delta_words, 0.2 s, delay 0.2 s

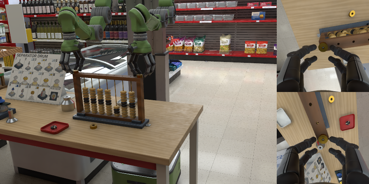R -335 326 1422, 0 100 0, -66 0 -76, 34, tips 19 -25 146, 18 25 147, -18 24 146, -18 -24 146. L 0 326 1287, 0 100 0, -82 0 57, 34, tips 18 25 147, 18 -25 146, -18 -24 146, -18 24 146. Base. Camera 1372, -1 31 95, 100 5 0

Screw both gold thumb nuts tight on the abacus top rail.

R left 3 near 9 ccw 31 open 1t500500500i500500500m500500500r500499500 L left 9 away 2 ccw 31 close 1t500500500i500500500m500500500r500501500 B500500500
